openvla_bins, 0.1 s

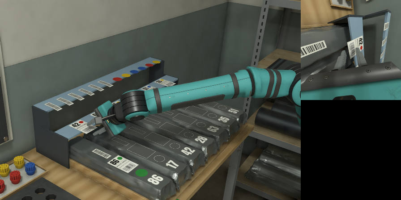R -201 99 1276, -68 37 63, -53 -85 -7, 30. Camera 782, 5 -90 -43

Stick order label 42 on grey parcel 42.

128 128 128 128 128 128 69
